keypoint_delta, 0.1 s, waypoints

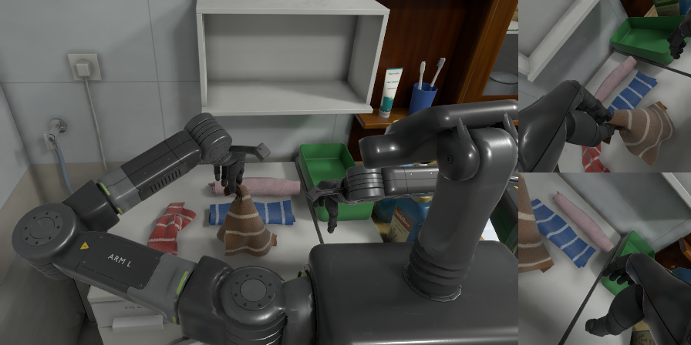R 186 653 744, -2 100 8, -25 -8 97, 75, tips 15 2 124, 21 92 125, 4 92 125, -13 92 121, -28 94 107. L -39 556 733, 2 100 4, -26 5 -97, 0, tips 13 -36 125, 21 -51 126, 4 -50 126, -12 -47 122, -28 -49 110. Base. Camera 786, 2 58 82, 100 -3 0

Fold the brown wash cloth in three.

R500500500501501496499500505t499499500i500500500m500500500r500500500l500500500 L505475500500500500497500500t505470488i498517493m501509496r500499500l500499500 B500500500
